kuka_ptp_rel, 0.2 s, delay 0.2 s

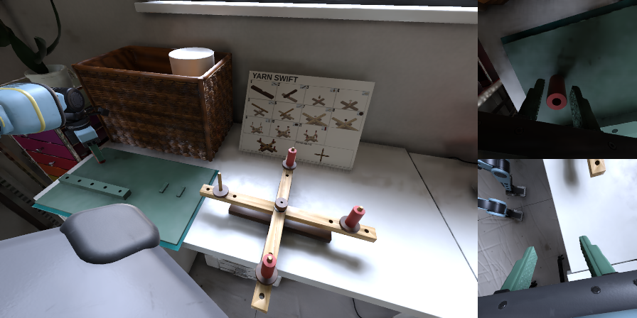R joints 112 45 -68 92 102 -96 -63, 533 -211 181, -13 33 -93, 93 37 0, 62. L joints 127 93 -112 57 99 -76 -42, 305 793 45, 0 0 -100, -8 -100 0, 37. Torso joints 336. Base. Head 39 41. Camera 202 53 509, 58 48 -66, 64 -77 0

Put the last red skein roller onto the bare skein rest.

L: PTP_REL {A1 0.25, A2 0.20, A3 0.55, A4 0.23, A5 -0.54, A6 -0.59, A7 0.14}
L: GRIP(0.0)
